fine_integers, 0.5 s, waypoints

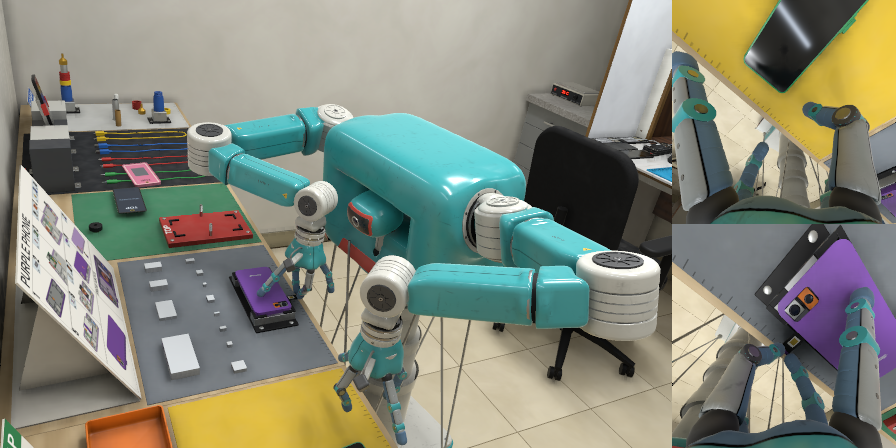R 278 -22 39, 8 -2 -100, -18 -98 0, 5, tips 0 -8 123, 85 0 117, 0 10 123, -75 0 122. L 368 335 84, 0 0 -100, 99 -14 0, 57, tips 0 35 123, 96 0 108, 0 -35 123, -92 0 112. Base. Camera 850 826 740, -54 -71 -46, -82 56 11
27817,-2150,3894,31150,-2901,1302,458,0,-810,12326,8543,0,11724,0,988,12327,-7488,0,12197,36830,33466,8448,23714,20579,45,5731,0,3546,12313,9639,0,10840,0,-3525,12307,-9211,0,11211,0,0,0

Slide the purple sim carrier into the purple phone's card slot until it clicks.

28436,-2264,3857,31239,-2800,1315,0,0,592,11434,8610,0,11701,0,-1007,11030,-7498,0,12189,36892,33367,8514,23715,20580,47,5807,0,3512,12341,9653,0,10868,0,-3533,12301,-9604,0,10820,8,-1,2
